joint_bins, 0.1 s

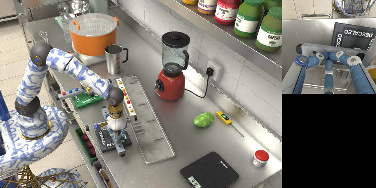R joints 44 20 -1 102 0 58 -105, 370 -317 97, 0 0 -100, 51 86 0, 6, tips 0 -11 146, 9 5 146, -10 6 146. Torso joints 523. Base. Camera 27 -1113 1107, 38 65 -65, 87 -49 2

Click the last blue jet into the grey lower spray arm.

128 129 128 129 128 126 128 0 128 128 128 128 128 128 128 128 128 128 128 128 128
